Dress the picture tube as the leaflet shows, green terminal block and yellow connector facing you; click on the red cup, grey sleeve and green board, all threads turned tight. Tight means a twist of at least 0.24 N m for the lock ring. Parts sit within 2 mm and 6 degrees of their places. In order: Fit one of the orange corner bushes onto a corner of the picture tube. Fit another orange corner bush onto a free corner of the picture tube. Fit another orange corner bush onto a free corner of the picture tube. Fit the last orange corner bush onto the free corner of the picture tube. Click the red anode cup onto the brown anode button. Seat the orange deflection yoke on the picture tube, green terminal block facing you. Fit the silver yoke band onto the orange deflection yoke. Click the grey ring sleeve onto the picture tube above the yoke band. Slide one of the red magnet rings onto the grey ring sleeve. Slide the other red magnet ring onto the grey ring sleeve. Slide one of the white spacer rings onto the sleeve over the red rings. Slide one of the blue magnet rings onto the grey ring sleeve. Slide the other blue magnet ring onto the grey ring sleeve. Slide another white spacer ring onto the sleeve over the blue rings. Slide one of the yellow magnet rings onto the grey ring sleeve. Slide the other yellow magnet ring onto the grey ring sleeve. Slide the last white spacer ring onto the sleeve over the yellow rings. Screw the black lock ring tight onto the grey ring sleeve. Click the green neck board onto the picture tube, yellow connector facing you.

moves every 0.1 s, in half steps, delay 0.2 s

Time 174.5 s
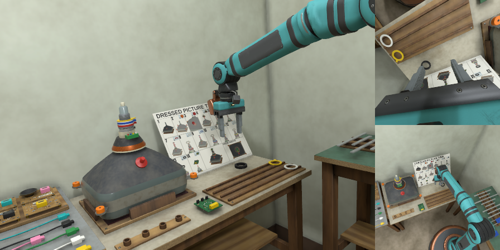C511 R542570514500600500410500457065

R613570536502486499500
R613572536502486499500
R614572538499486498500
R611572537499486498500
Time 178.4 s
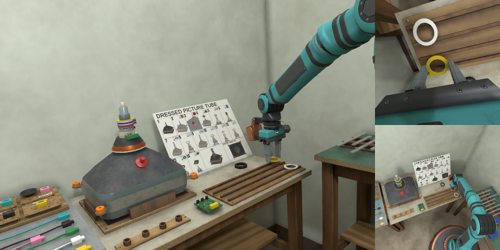C511 R575596526500600500417500444052

R387422459500516500500
R384424458500516500500
R384422458501516502500
R387422459499516503500
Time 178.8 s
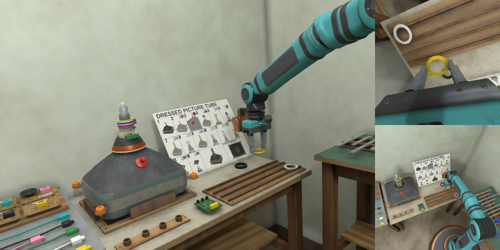C511 R559585520501600500413501451052

R387422459499516503500
R387424459498516501500
R385424460500516500500
R385424460500516500500
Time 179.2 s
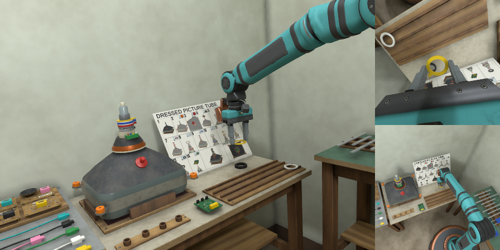C511 R540572513500600500409500460052

R387422459501516502500
R387422459499516503500
R387422459498516501500
R387424459498516501500
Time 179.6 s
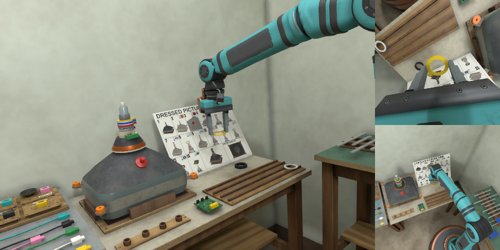C511 R520560507500600501405501468052

R387424459498516501500
R387422459501516502500
R387422459501516502500
R387422459500516500500
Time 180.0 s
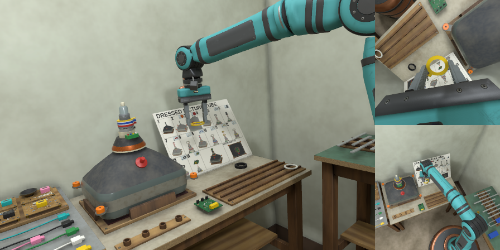C511 R498545499500600500402501479052

R388422458498516501500
R387422459498516501500
R388424458498516501500
R387424459498516501500
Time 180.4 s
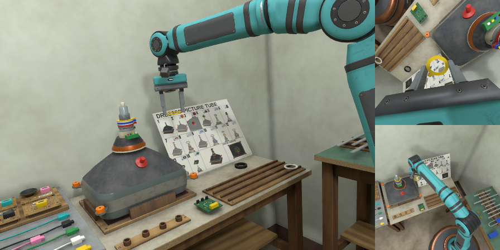C511 R479533492500600500401501488052

R388424461500516500500
R388424461501516502500
R392436461501516502500
R400452463498516501500
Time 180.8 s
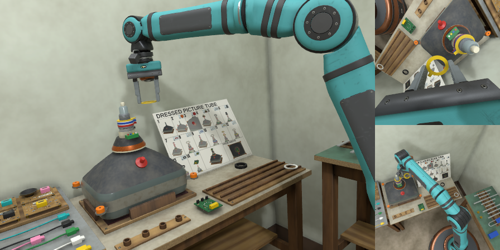C511 R462522486501600500400501496052

R423482471498514501500
R448508483498512501500
R474520489
R491516496
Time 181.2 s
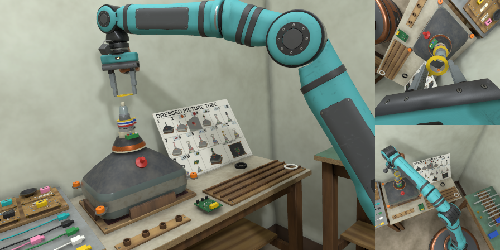C511 R447518481500600500400500506052

hold
hold
hold
hold
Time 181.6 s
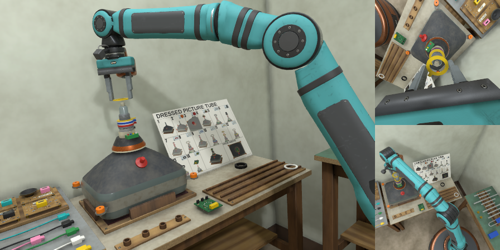C511 R446520480500600500400500506052

hold
hold
R506498499
hold
R506496499
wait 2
R503506501502502499500
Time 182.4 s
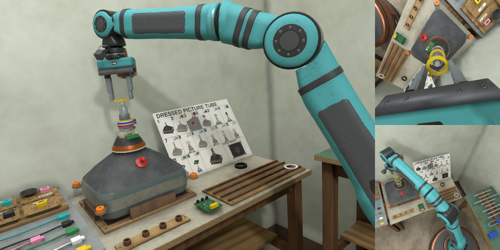C511 R446520480500600500400500506052

R503520501503504501500
R502542499
R504556498
R504556498
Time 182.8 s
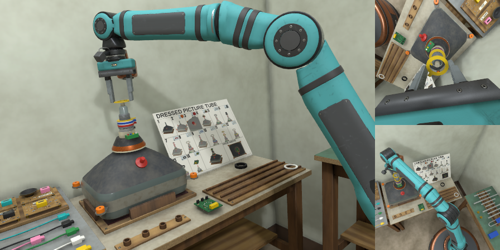C511 R446523481500600501400500508052

R504546500
R503528501
R502516499
hold
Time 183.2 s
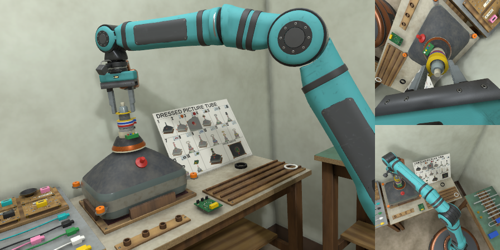C511 R446532481500600501400500508052

hold
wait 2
R504502500
R504508500
R504512500
